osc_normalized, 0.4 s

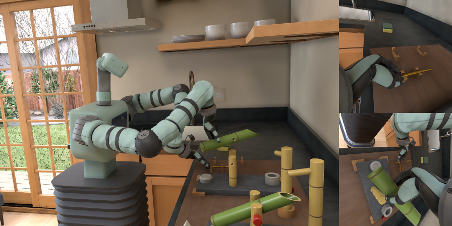R 546 -140 210, 45 -29 -84, -28 85 -44, 32, tips 12 16 104, 17 61 105, 3 62 105. L 487 49 40, 77 -17 -62, -1 -97 26, 16, tips 13 -25 104, 18 -54 105, 3 -55 105. Base. Camera 622 -1251 538, -22 96 -18, 98 21 -6

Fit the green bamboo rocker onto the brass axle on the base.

[0.000, 0.000, 0.000, 0.000, 0.000, 0.000, 0.55, 0.000, 0.000, 0.000, 0.000, 0.000, 0.000, 0.000, 0.000, 0.000, 0.003, -0.002, 0.182, 0.000, 0.000, 0.000, 0.97, 0.000, 0.000, 0.000, 0.000, 0.000, 0.000, 0.000, 0.000, 0.000, 0.000, 0.000, 0.000]
